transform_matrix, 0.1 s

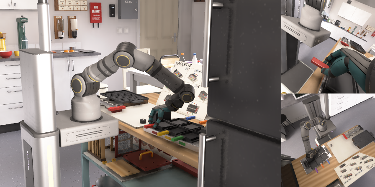R 296 -196 920, -38 9 -92, -6 99 12, 11, tips 13 26 104, 20 50 105, 5 50 105. Base. Camera -612 -1451 1409, 54 81 -22, 83 -56 0
matrix: -0.922 -0.064 -0.381 0.296 -0.107 0.990 0.090 -0.196 0.371 0.124 -0.920 0.920; gripper: 0.011; thumb: 0.013 0.026 0.104; index: 0.020 0.050 0.105; middle: 0.005 0.050 0.105
base: 0.000 0.000 0.000

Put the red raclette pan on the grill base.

matrix: -0.934 -0.001 -0.357 0.297 -0.033 0.996 0.083 -0.197 0.356 0.089 -0.930 0.917; gripper: 0.000; thumb: 0.014 0.041 0.100; index: 0.019 0.042 0.102; middle: 0.005 0.044 0.102
